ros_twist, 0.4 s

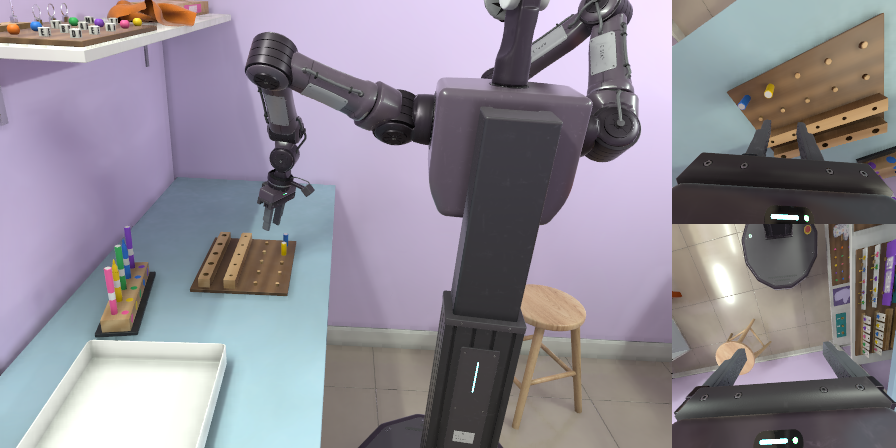R 375 -4 243, 0 0 -100, 0 100 0, 110. L 203 548 117, 8 19 -98, -92 38 0, 36. Base. Camera -1087 207 730, 90 11 -42, 14 -99 5

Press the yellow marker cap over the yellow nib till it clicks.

right_twist: {linear: {x: 0.001, y: 0.000, z: 0.000}, angular: {x: 0.00, y: 0.00, z: 0.00}}
right_gripper: {position: 0.110}
left_twist: {linear: {x: 0.045, y: -0.070, z: -0.089}, angular: {x: 0.00, y: 0.01, z: -0.10}}
left_gripper: {position: 0.036}
cmd_vel: {linear: {x: 0.000, y: 0.000}, angular: {z: 0.000}}
